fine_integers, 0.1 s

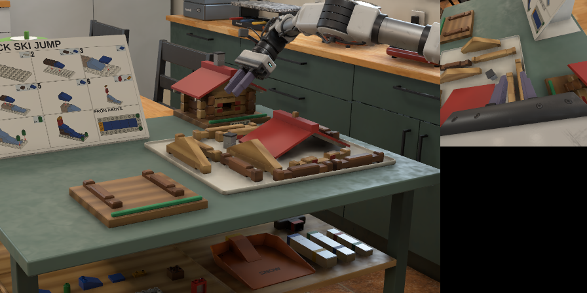R 928 59 136, 19 71 -68, 97 -26 0, 28. Base. Camera -326 1529 545, 63 -72 -28, -75 -67 2
92796,5866,13595,-19901,-15280,-8683,2778,0,0,0

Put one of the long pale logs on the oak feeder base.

93866,5035,11779,-20181,-14864,-9090,2778,-3,6,1
